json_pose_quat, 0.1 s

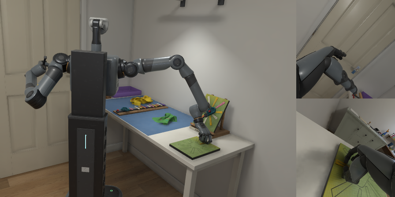R -29 -728 16, -1 -1 -100, -90 -44 1, 0, tips 17 36 108, 25 59 109, 6 45 64, -13 42 57. L 365 421 381, 91 -40 -12, -41 -90 -11, 96, tips 17 13 122, 29 -106 123, 6 -107 125, -18 -107 121. Camera -1472 -352 683, 96 0 -27, 3 -100 8
{"right": {"position": [-0.029, -0.728, 0.016], "rotation": [0.008, 0.849, -0.529, 0.001], "gripper": 0.000, "thumb": [0.017, 0.036, 0.108], "index": [0.025, 0.059, 0.109], "middle": [0.006, 0.045, 0.064], "ring": [-0.013, 0.042, 0.057]}, "left": {"position": [0.365, 0.421, 0.381], "rotation": [0.101, 0.722, -0.193, 0.656], "gripper": 0.096, "thumb": [0.017, 0.013, 0.122], "index": [0.029, -0.106, 0.123], "middle": [0.006, -0.107, 0.125], "ring": [-0.018, -0.107, 0.121]}}

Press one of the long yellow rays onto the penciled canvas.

{"right": {"position": [-0.029, -0.726, 0.012], "thumb": [0.017, 0.038, 0.107], "index": [0.025, 0.058, 0.108], "ring": [-0.013, 0.043, 0.057]}, "left": {"position": [0.365, 0.422, 0.381], "rotation": [0.101, 0.722, -0.192, 0.657]}}
